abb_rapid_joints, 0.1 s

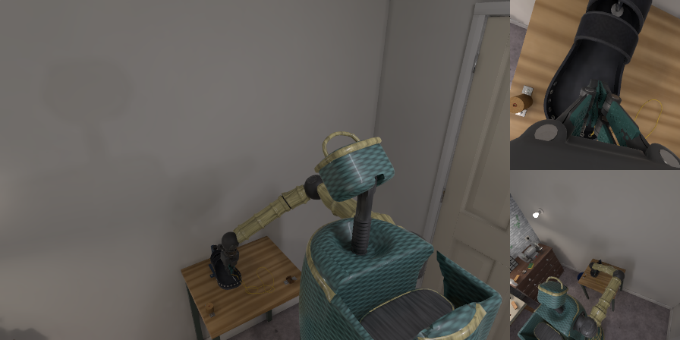R joints 91 5 61 86 77 58 -100, 752 178 111, 23 3 -97, 13 -99 0, 1. Torso joints 791. Camera -470 522 1313, 82 -35 -45, -42 -91 -5
MoveAbsJ [90.8,5.3,60.7,86.5,77.4,57.7,-99.6], vmax, fine, tool0;
g_MoveTo 1.2;
Set_torso [790.7];

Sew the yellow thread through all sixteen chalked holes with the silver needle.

MoveAbsJ [90.8,5.3,60.7,86.8,77.3,57.7,-99.3], vmax, fine, tool0;
g_MoveTo 0.0;
